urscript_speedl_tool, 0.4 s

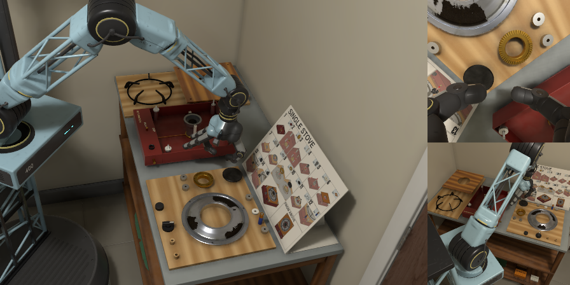R 114 1126 1229, -4 100 2, -91 -5 42, 32, tips 0 -29 158, 30 122 159, 0 27 161, -30 122 159. Base. Camera 1247, 5 65 75, 100 -8 0

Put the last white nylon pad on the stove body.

speedl(in_tool([0.108, -0.220, -0.008, -0.03, -0.02, 0.36]), a=5)
rq_move(200)
set_thumb([0.000, 0.000, 0.000])
set_index([0.000, 0.000, 0.000])
set_middle([0.000, 0.000, 0.000])
set_ring([0.000, 0.000, 0.000])
set_base([0.000, 0.000, 0.000])
